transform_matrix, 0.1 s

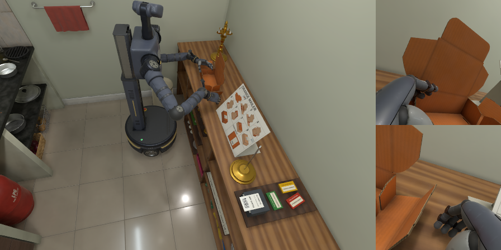R 530 -165 40, 5 38 -92, 100 4 7, 45, tips 15 17 124, 21 77 125, 4 77 125, -12 77 121, -27 80 109. L 506 166 71, 16 -94 -31, -94 -5 -34, 89, tips 18 -2 126, 21 -105 124, 4 -107 124, -13 -108 121, -28 -106 101. Base. Camera 189 -1262 1186, 9 59 -80, 100 -6 7
right matrix: -0.069 0.996 0.050 0.530 0.925 0.045 0.378 -0.165 0.375 0.072 -0.924 0.040; gripper: 0.045; thumb: 0.015 0.017 0.124; index: 0.021 0.077 0.125; middle: 0.004 0.077 0.125; ring: -0.012 0.077 0.121; little: -0.027 0.080 0.109
left matrix: -0.300 -0.941 0.157 0.506 -0.344 -0.047 -0.938 0.166 0.890 -0.335 -0.310 0.071; gripper: 0.089; thumb: 0.018 -0.002 0.126; index: 0.021 -0.105 0.124; middle: 0.004 -0.107 0.124; ring: -0.013 -0.108 0.121; little: -0.028 -0.106 0.101
base: 0.000 0.000 0.000

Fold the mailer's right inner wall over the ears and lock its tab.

right matrix: -0.111 0.973 0.200 0.547 0.925 0.027 0.380 -0.149 0.364 0.227 -0.903 0.034; ring: -0.013 0.077 0.121; little: -0.028 0.080 0.109
left matrix: -0.295 -0.946 0.137 0.507 -0.336 -0.031 -0.941 0.167 0.894 -0.324 -0.309 0.070; gripper: 0.085; thumb: 0.018 -0.006 0.126; index: 0.021 -0.107 0.124; ring: -0.015 -0.105 0.122; little: -0.028 -0.106 0.102
